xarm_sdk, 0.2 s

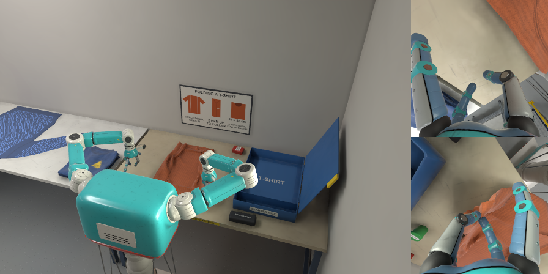R 404 -276 124, 1 -5 -100, -2 100 -5, 0, tips 0 -6 124, 75 0 122, 0 6 124, -75 0 121. L 461 244 122, 0 1 -100, -1 -100 -1, 22, tips 0 18 123, 96 0 109, 0 -17 123, -96 0 108. Base. Camera -917 -684 1456, 78 25 -58, 30 -95 -1
right.set_servo_cartesian([404.0, -276.0, 124.2, -177.2, 0.3, -178.7])
right.set_gripper_position(0)
right.move_thumb(0.0, -6.1, 124.4)
right.move_index(75.5, 0.0, 121.8)
right.move_middle(0.0, 6.2, 124.2)
right.move_ring(-74.9, 0.0, 121.5)
left.set_servo_cartesian([461.5, 244.0, 122.3, -179.6, 0.0, -0.7])
left.set_gripper_position(145)
left.move_thumb(0.0, 17.6, 123.0)
left.move_index(95.9, 0.0, 108.8)
left.move_middle(0.0, -17.3, 123.3)
left.move_ring(-96.5, 0.0, 108.3)
base.move(0.0, 0.0, 0.0)

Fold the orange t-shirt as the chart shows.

right.set_servo_cartesian([399.9, -260.1, 139.9, -176.7, 0.3, -179.7])
right.set_gripper_position(4)
right.move_thumb(0.0, 26.3, 97.4)
right.move_index(76.4, 0.0, 121.7)
right.move_middle(0.0, -33.1, 84.1)
right.move_ring(-75.8, 0.0, 121.3)
left.set_servo_cartesian([461.5, 244.1, 122.1, -179.6, 0.0, -0.7])
left.set_gripper_position(143)
left.move_thumb(0.0, 17.5, 123.0)
left.move_middle(0.0, -17.1, 123.4)
left.move_ring(-96.4, 0.0, 108.4)
